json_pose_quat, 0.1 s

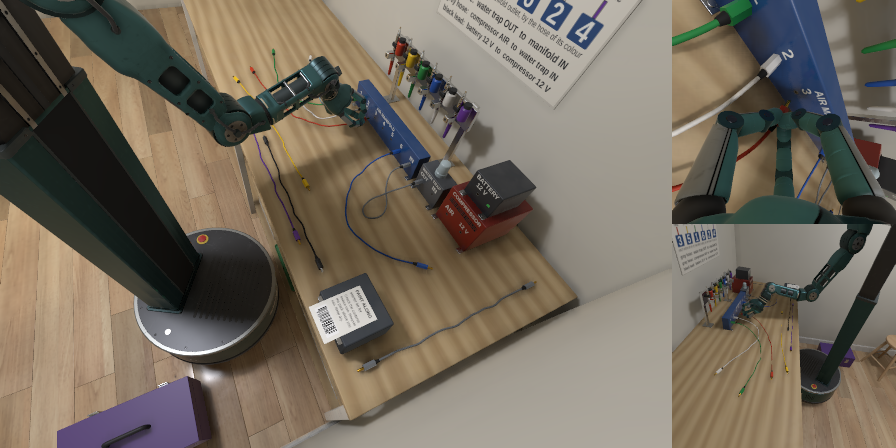R 507 395 813, 72 24 -65, 62 -63 46, 0, tips 0 -10 149, 1 0 144, -9 5 150. Base. Camera 441 -419 1432, 3 55 -84, 99 9 9
{"arm": {"position": [0.507, 0.395, 0.813], "rotation": [0.068, 0.804, 0.423, 0.413], "gripper": 0.000, "thumb": [0.000, -0.010, 0.149], "index": [0.001, 0.000, 0.144], "middle": [-0.009, 0.005, 0.150]}, "base": [0.000, 0.000, 0.000]}

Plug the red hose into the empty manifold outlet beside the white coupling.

{"arm": {"position": [0.510, 0.397, 0.814], "rotation": [0.068, 0.803, 0.422, 0.416], "gripper": 0.037, "thumb": [-0.001, 0.018, 0.129], "index": [-0.024, -0.015, 0.117], "middle": [0.031, -0.016, 0.107]}}
